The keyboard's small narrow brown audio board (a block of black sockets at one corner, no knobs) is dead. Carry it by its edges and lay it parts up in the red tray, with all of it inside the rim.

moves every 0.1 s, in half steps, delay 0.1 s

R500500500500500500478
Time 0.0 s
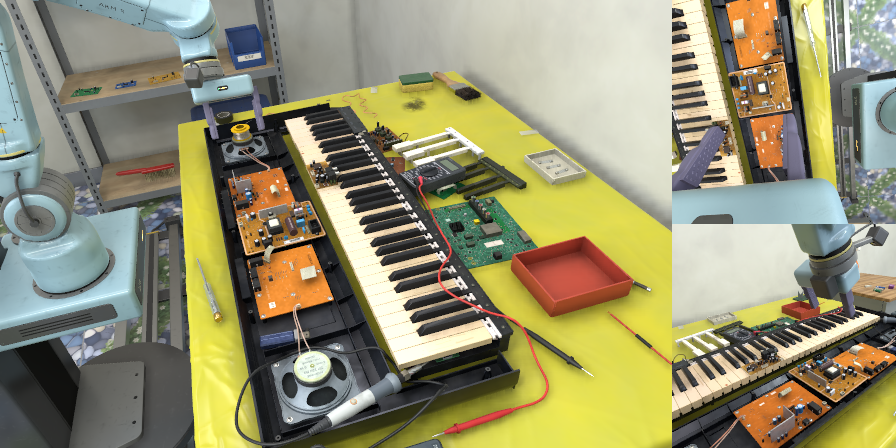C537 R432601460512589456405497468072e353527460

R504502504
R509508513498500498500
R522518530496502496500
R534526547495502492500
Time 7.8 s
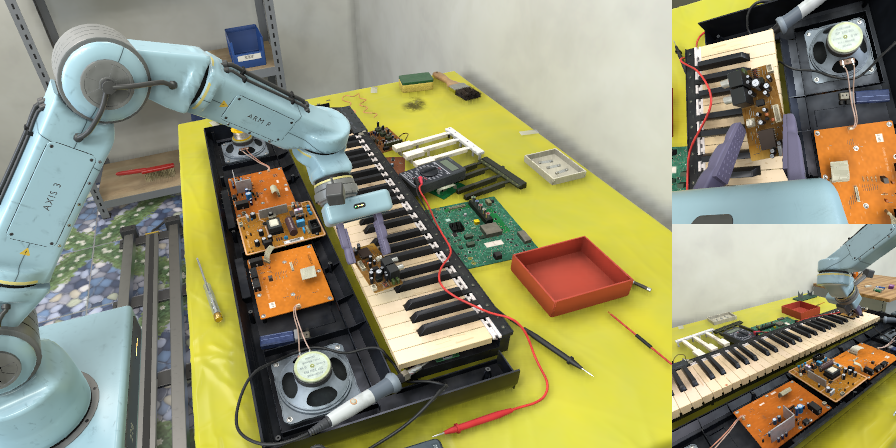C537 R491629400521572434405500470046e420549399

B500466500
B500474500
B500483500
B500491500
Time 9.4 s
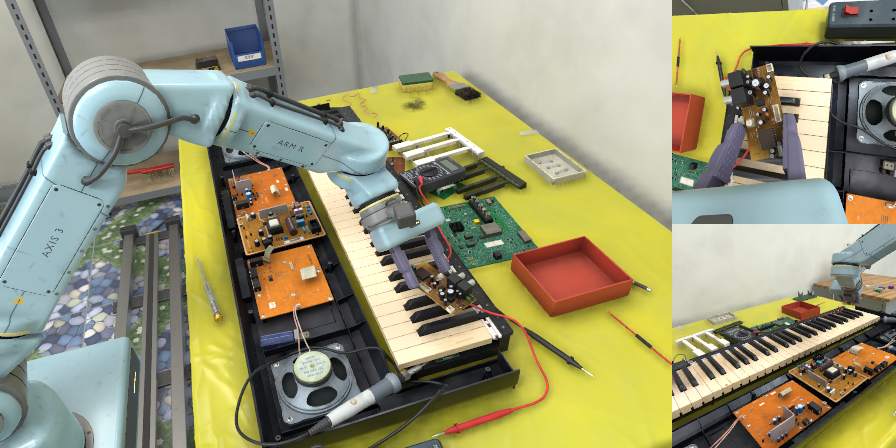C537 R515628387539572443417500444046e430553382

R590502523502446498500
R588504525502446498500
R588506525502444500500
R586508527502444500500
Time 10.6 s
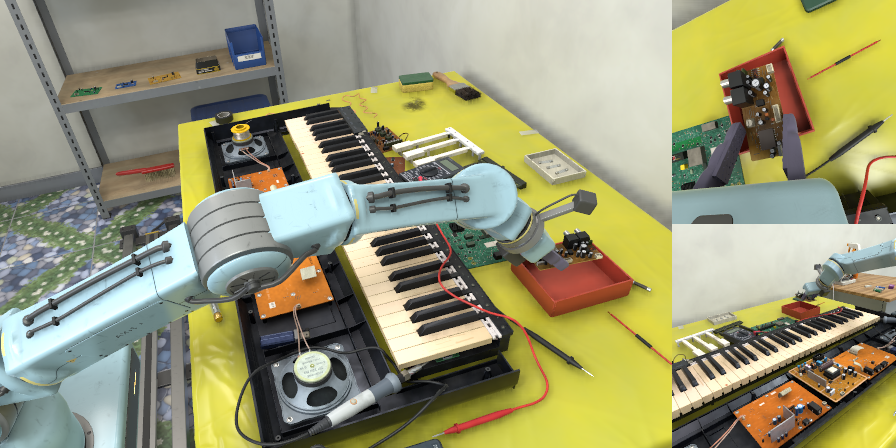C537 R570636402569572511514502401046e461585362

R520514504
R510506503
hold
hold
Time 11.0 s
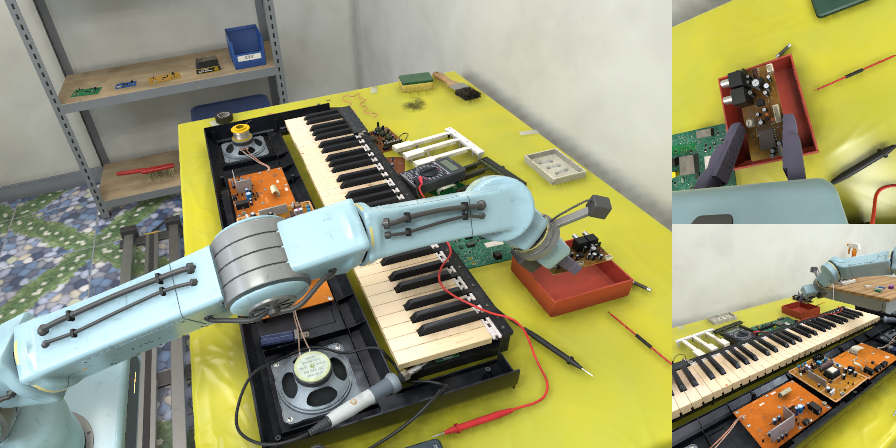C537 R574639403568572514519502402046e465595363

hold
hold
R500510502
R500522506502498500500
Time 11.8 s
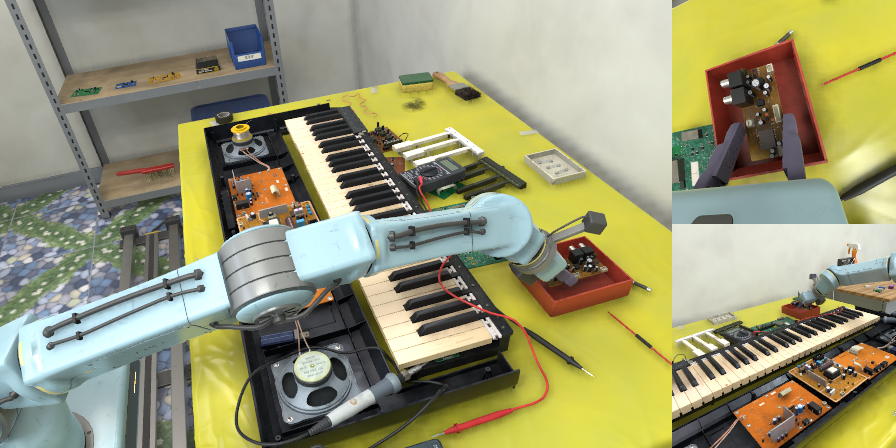C537 R574647404568571515519503402046e466599363

R500524500500498500500
R500516498
R500510498
R500506500
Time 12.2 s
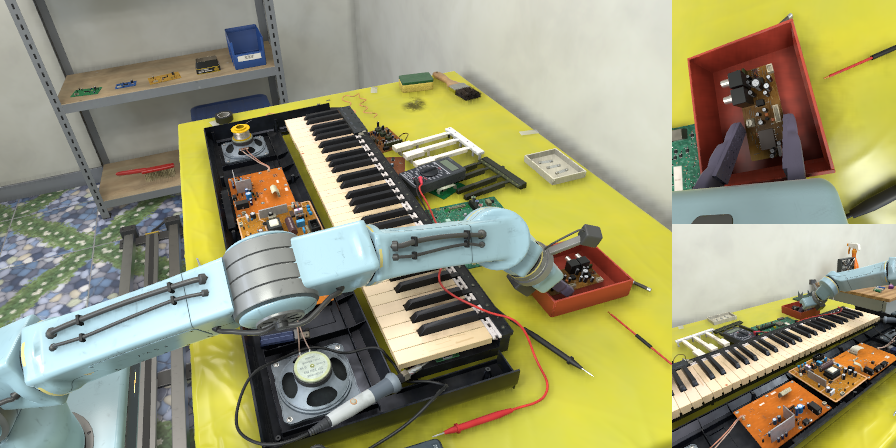C537 R574652404568571516520503402046e466601363

R500504502
hold
R500500500
hold
R500500500500500500510
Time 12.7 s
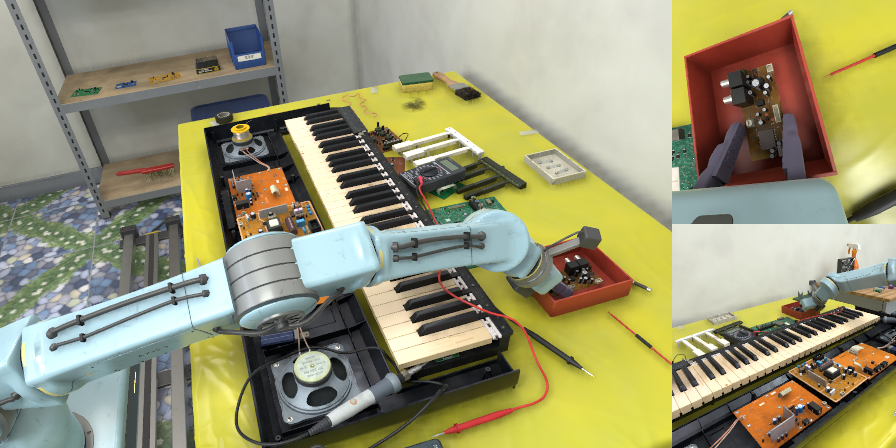C537 R574653404568571516520503402046e466601363

R500500500500500500509
hold
hold
hold
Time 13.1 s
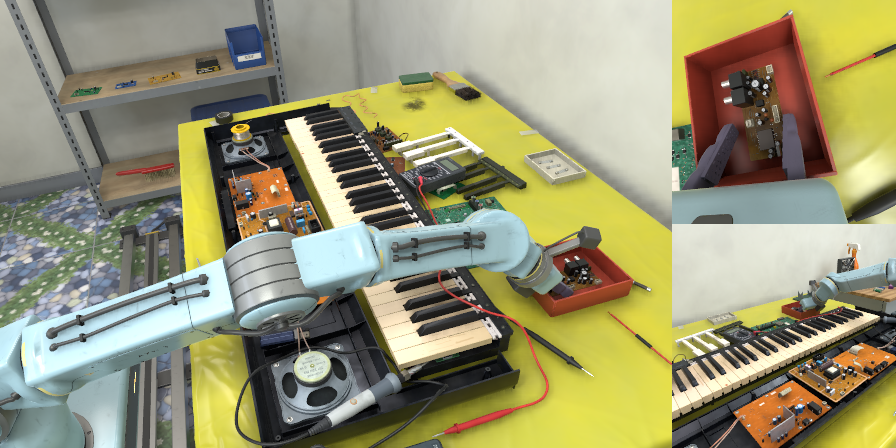C537 R574653404568571516520503402055e466601363

R498494498
R496486496
R491470493
R484458495
R473440492
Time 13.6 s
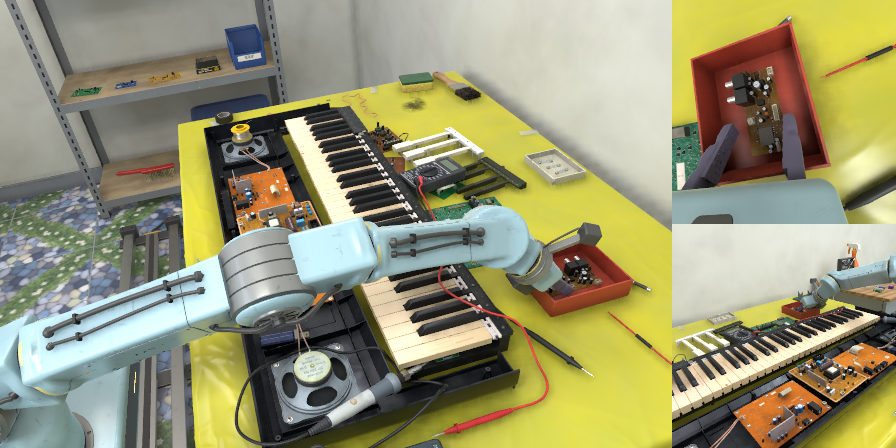C537 R573650404568571516520503402055e466598362

R463432491
R453430490
R452442492
R456452492e470440477
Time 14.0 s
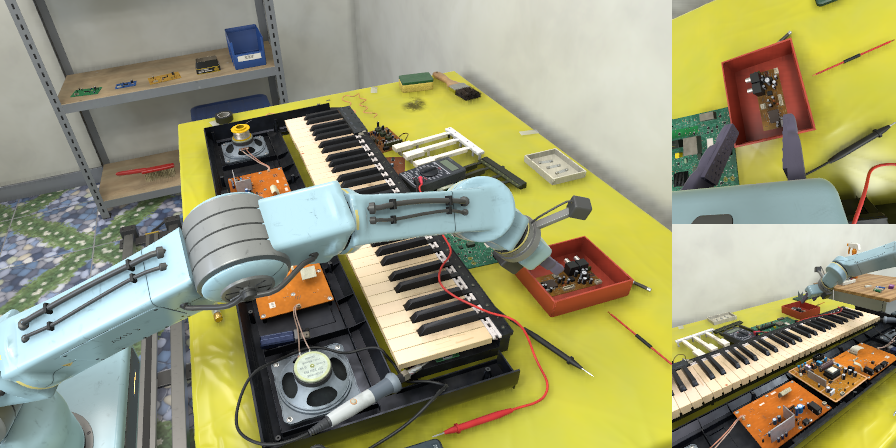C537 R566636402568571516520503402055e460582357

R466464493
R478476496
R488484497
R494494498
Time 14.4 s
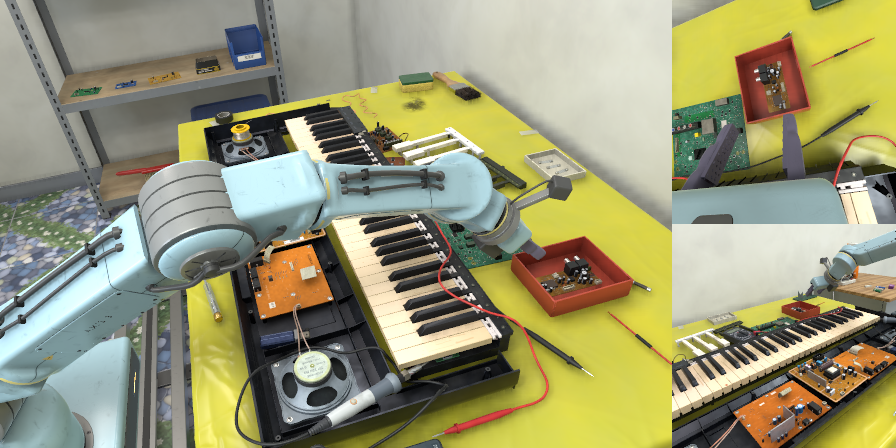C537 R558628401568571516520503402055e454572354

hold
hold
hold
hold
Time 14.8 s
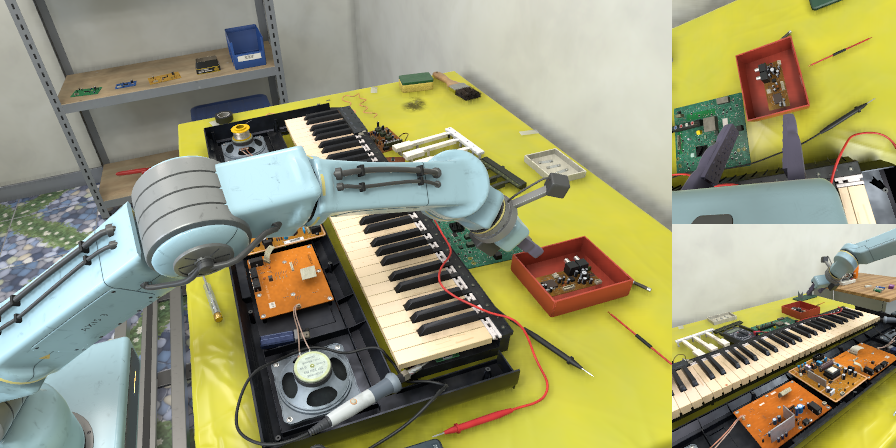C537 R557627400568571516520503402055e453570354

hold
hold
hold
hold
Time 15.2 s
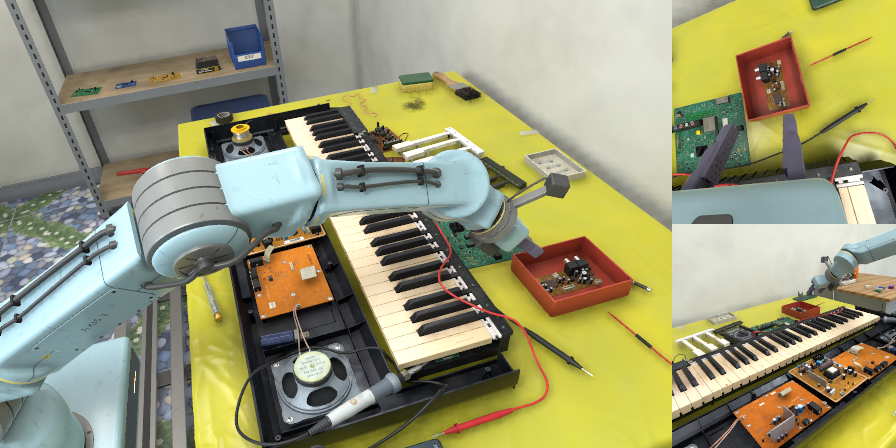C537 R557627400568571516520503402055e453570354

hold
hold
hold
hold
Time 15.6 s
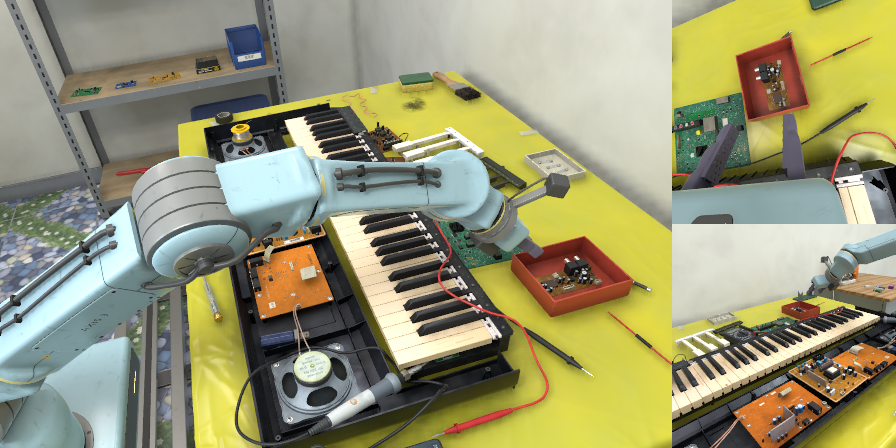C537 R557627400568571516520503402055e453570354

done
